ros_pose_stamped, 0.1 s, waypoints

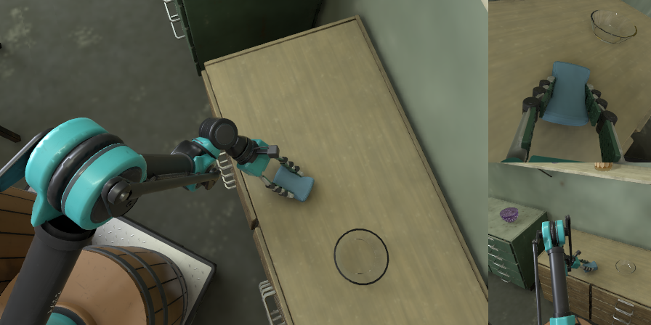R 519 548 647, 81 0 -59, 0 -100 -1, 50. Camera 494 337 1626, -11 20 -97, 90 44 -1
pose: {position: {x: 0.5194, y: 0.5478, z: 0.6469}, orientation: {x: -0.891, y: 0.001, z: -0.454, w: 0.003}}
gripper: {position: 0.0501}

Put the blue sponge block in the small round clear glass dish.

pose: {position: {x: 0.5303, y: 0.5314, z: 0.6455}, orientation: {x: -0.892, y: 0.007, z: -0.452, w: -0.004}}
gripper: {position: 0.0480}
